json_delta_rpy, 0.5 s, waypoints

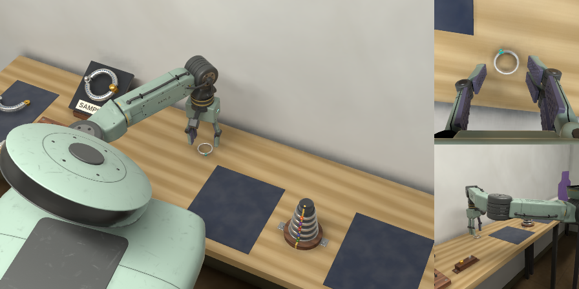R 807 43 870, 0 0 -100, 1 100 0, 61. Base. Camera -472 -446 2246, 66 23 -72, 31 -95 -2

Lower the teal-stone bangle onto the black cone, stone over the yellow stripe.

{"arm": {"position": {"x": 0.3, "y": -1.2, "z": -27.9}}, "base": {"forward": 0.0, "left": 0.2, "turn_left": 0.0}}
